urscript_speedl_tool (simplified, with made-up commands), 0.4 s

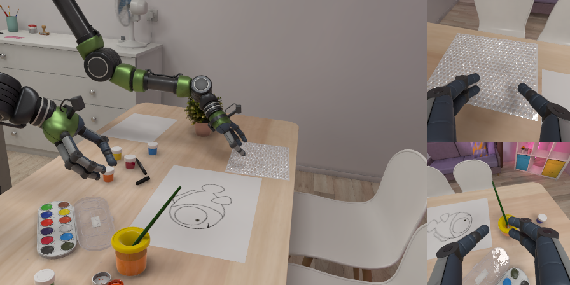R -204 358 711, 75 62 -24, -31 0 -95, 32, tips 0 -25 145, 12 24 147, -12 24 147. L 126 508 1211, 67 75 5, -3 9 -100, 65, tips 0 42 145, 12 -40 147, -12 -40 147. Camera 569, 2 38 92, 100 -6 0

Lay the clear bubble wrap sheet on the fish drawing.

right: speedl(in_tool([0.000, 0.000, 0.000, 0.00, 0.00, 0.00]), a=5)
right: rq_move(190)
right: set_thumb([0.000, 0.000, 0.000])
right: set_index([0.000, 0.000, 0.000])
right: set_middle([0.000, 0.000, 0.000])
left: speedl(in_tool([-0.052, 0.018, 0.059, 0.02, 0.01, -0.03]), a=5)
left: rq_move(124)
left: set_thumb([0.000, 0.000, 0.000])
left: set_index([0.000, 0.000, 0.000])
left: set_middle([0.000, 0.000, 0.000])
